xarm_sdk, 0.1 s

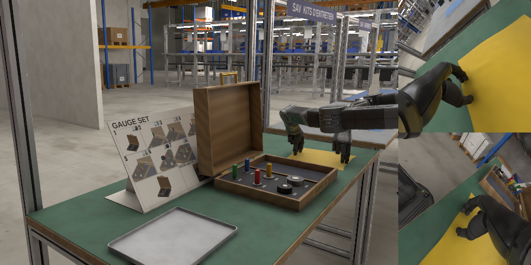R 327 -106 15, 0 0 -100, -3 100 0, 40, tips 15 17 125, 24 73 125, 7 72 125, -10 40 66, -22 39 60. L 538 -145 15, 0 0 -100, 10 100 0, 41, tips 15 -17 125, 23 -72 125, 7 -73 126, -10 -40 66, -21 -39 59. Base. Camera 280 1455 473, 43 -88 -23, -90 -44 0
right.set_servo_cartesian([326.6, -106.3, 15.3, 179.8, 0.1, -178.5])
right.set_gripper_position(357)
right.move_thumb(14.9, 17.1, 124.5)
right.move_index(23.7, 72.6, 125.4)
right.move_middle(6.6, 72.2, 125.4)
right.move_ring(-10.2, 40.2, 66.4)
right.move_little(-21.7, 39.2, 59.6)
left.set_servo_cartesian([537.8, -145.2, 15.4, -179.8, 0.0, 174.3])
left.set_gripper_position(360)
left.move_thumb(14.7, -16.9, 124.9)
left.move_index(23.4, -71.7, 125.2)
left.move_middle(6.6, -73.5, 125.5)
left.move_ring(-10.2, -39.9, 65.8)
left.move_little(-21.4, -39.0, 59.2)
base.move(0.0, 0.0, 0.0)

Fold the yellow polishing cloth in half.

right.set_servo_cartesian([326.6, -106.9, 13.1, 179.8, 0.0, -178.5])
right.set_gripper_position(200)
right.move_thumb(14.9, 23.1, 124.5)
right.move_index(23.7, 67.6, 125.4)
right.move_middle(6.6, 67.2, 125.4)
right.move_ring(-10.3, 39.6, 66.4)
right.move_little(-21.4, 39.3, 59.6)
left.set_servo_cartesian([537.8, -145.0, 12.1, -179.8, -0.1, 174.3])
left.set_gripper_position(205)
left.move_thumb(14.7, -17.9, 124.9)
left.move_index(23.4, -67.7, 126.1)
left.move_middle(6.6, -67.5, 125.5)
left.move_ring(-10.2, -39.9, 66.0)
left.move_little(-21.0, -39.1, 59.1)
base.move(0.0, 0.2, 0.0)
